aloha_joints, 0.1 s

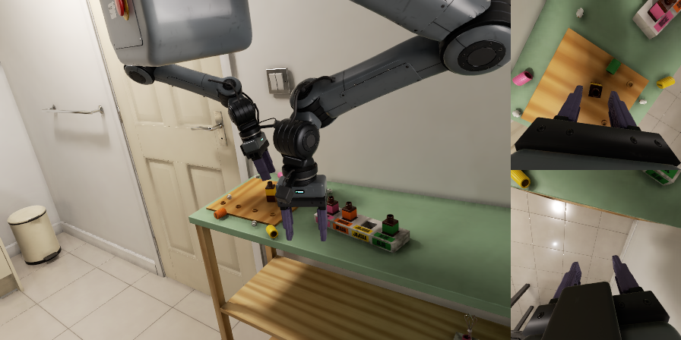R joints 61 23 -124 124 -65 -47 144, 150 -120 123, 0 0 -100, 71 -71 0, 60. L joints -2 61 -40 115 -45 -37 -124, 295 270 105, 18 -19 -97, -72 -69 0, 48. Torso joints 657. Base. Camera -231 -683 538, 42 83 -36, 86 -50 -14
[-0.042, 1.060, -0.700, 2.011, -0.788, -0.641, -2.156, 0.51, 1.060, 0.408, -2.163, 2.172, -1.140, -0.826, 2.508, 0.64, 0.657, 0.000, 0.000, 0.000]

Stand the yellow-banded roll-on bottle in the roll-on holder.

[-0.043, 1.055, -0.703, 2.002, -0.781, -0.642, -2.165, 0.51, 1.060, 0.408, -2.163, 2.172, -1.140, -0.826, 2.508, 0.64, 0.657, 0.000, 0.000, 0.000]
